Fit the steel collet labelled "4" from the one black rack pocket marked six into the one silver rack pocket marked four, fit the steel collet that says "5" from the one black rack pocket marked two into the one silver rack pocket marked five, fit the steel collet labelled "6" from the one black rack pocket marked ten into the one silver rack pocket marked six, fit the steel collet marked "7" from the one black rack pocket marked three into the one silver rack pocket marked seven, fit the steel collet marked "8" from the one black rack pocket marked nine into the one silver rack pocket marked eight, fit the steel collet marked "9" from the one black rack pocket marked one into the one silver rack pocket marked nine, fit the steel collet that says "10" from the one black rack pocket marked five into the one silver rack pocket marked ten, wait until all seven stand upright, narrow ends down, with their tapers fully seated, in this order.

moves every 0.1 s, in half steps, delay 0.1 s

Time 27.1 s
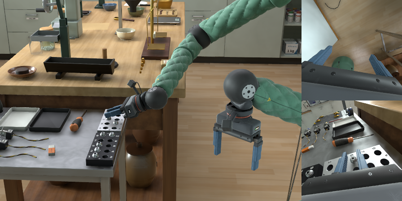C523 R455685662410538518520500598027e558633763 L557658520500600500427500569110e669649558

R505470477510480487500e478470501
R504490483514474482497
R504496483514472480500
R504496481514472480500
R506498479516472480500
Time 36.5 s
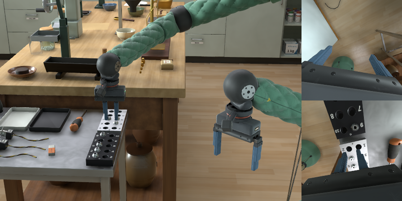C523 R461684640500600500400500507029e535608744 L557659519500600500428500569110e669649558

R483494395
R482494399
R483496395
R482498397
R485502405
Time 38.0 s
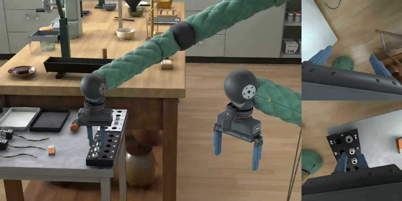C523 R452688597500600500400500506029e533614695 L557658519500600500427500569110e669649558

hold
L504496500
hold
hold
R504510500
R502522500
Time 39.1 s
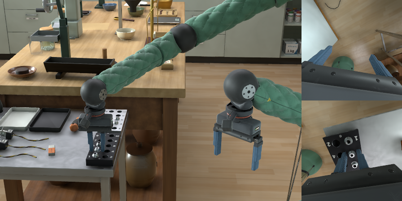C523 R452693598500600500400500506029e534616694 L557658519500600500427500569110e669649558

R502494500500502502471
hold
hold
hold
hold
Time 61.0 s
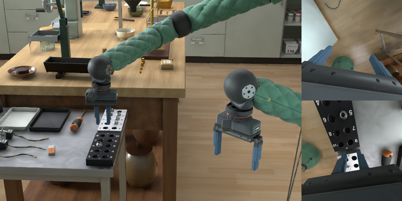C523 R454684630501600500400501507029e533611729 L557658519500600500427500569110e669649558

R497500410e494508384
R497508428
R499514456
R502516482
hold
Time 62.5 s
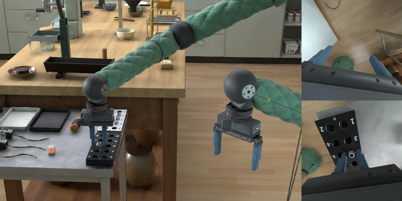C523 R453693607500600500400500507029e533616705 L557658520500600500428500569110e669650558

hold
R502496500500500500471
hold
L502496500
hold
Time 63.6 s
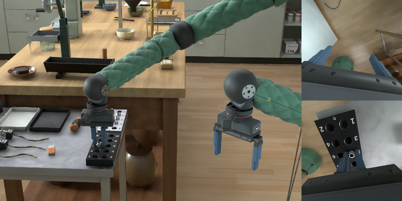C523 R453693607500600500400500507020e533616705 L557658520500600500427500569110e669650558

R505440507
R506432519
R510442547
R517464574
R519486594e503490574
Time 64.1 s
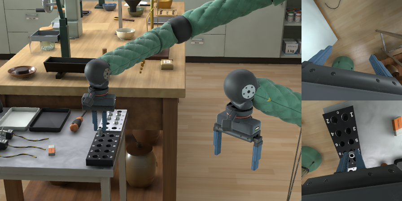C523 R454679614499600500400499507020e532612714 L557658520500600500428500569110e669650558

R520494602
R521496608
R523496606
R521496606
R523498608
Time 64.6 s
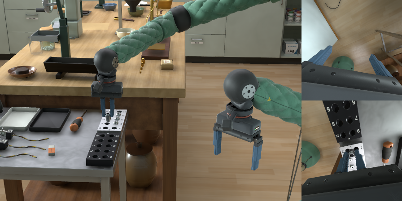C523 R459679641499600500400499507020e534607741 L557658520500600500427500569110e669649558

R523496608
R523496606
R521496604
R520500596e515462557
R516510581
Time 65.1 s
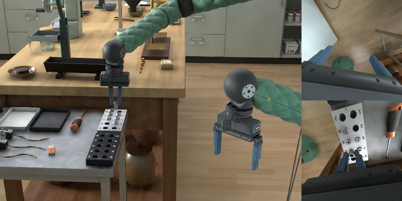C523 R464679669499600500400499507020e540597767 L557658520500600500427500569110e669649558

R514520563
R511530537
R504530516
R502518504
R502504502
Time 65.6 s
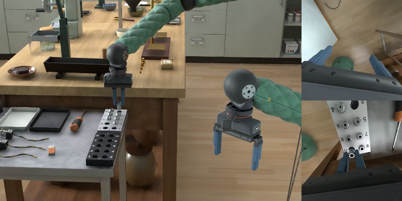C523 R466686681500600500400500507020e543591775 L557658520500600500427500569110e669649558

hold
R504494502
hold
hold
R502506500
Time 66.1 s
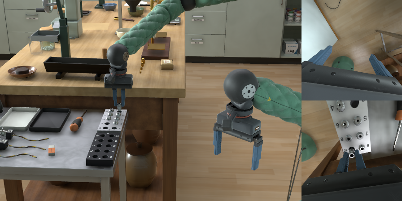C523 R467686681500600500400500507020e543591776 L557658520500600500427500569110e669649558

R502516500
R504522500
R504520498
R504516498
R502508500
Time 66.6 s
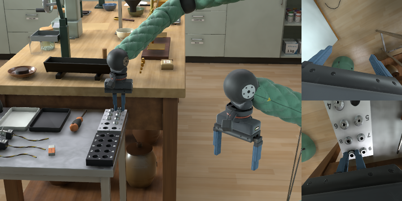C523 R467692681500600500400500507020e543594774 L557658520500600500427500569110e669649558

R502502500
R502498500
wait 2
R502498500500500500510
R502498500500500500504
hold
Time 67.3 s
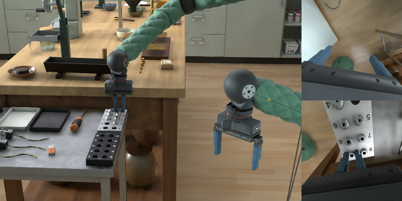C523 R467693681500600500400500507020e543595774 L557658520500600500427500569110e669649558

hold
R502488502
R502474502
R502450498
R501428494
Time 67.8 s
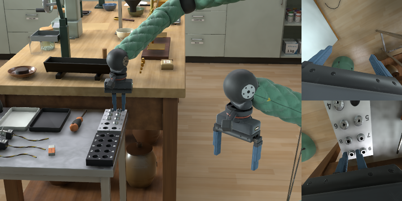C523 R467690681500600500400500507024e543594774 L557658520500600500427500569110e669649558

R498414484
R493414477
R493424475500500500536
R496446480
R499466488
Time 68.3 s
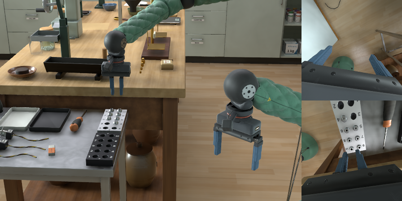C523 R465670676500600500400500507024e542589775 L557658520500600500428500569110e669649558

R500484496
hold
hold
hold
hold
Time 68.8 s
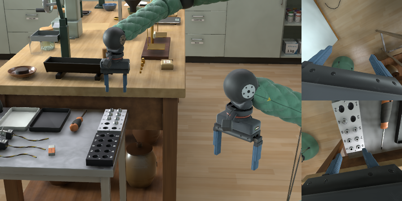C523 R464668675500600500400500507060e542588774 L557658520500600500427500569110e669649558

hold
hold
hold
hold
hold
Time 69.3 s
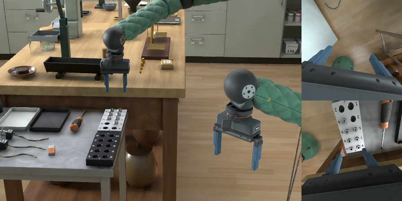C523 R464668675500600500400500507060e542588774 L557658520500600500427500569110e669649558

hold
hold
hold
hold
hold
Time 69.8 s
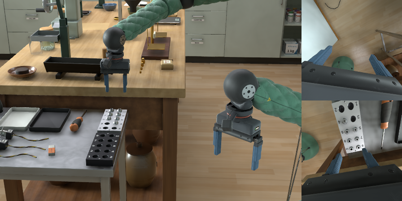C523 R464668675500600500400500507060e542588774 L557658520500600500427500569110e669649558

hold
hold
hold
hold
hold
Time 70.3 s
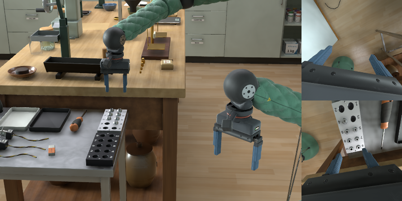C523 R464668675500600500400500507060e542588774 L557658520500600500427500569110e669649558

done
